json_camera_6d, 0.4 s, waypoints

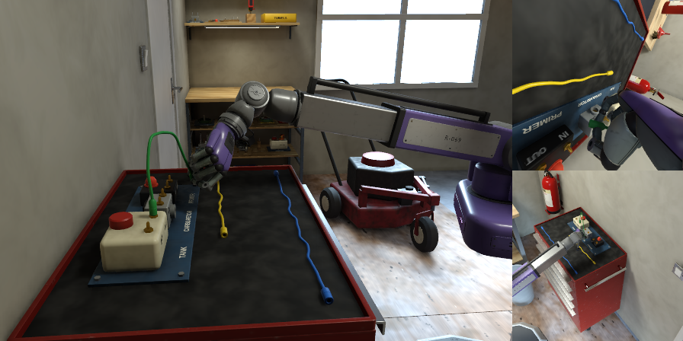R -145 17 890, -87 49 6, 29 60 -74, 0, tips 17 37 104, 22 57 103, 7 32 71, -8 28 65, -17 31 57. Camera 363, -1 -95 -31
{"arm": {"position": [-0.145, 0.017, 0.890], "rotation": [0.403, 0.627, 0.666, 0.288, 0.604, -0.743], "gripper": 0.000, "thumb": [0.017, 0.037, 0.104], "index": [0.022, 0.057, 0.103], "middle": [0.007, 0.032, 0.071], "ring": [-0.008, 0.028, 0.065], "little": [-0.017, 0.031, 0.057]}}

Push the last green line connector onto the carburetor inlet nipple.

{"arm": {"position": [-0.169, 0.013, 0.821], "rotation": [0.296, 0.878, 0.377, 0.020, 0.389, -0.921], "gripper": 0.000, "thumb": [0.019, 0.048, 0.097], "index": [0.021, 0.045, 0.095], "middle": [0.007, 0.032, 0.071], "ring": [-0.008, 0.029, 0.063], "little": [-0.017, 0.031, 0.057]}}
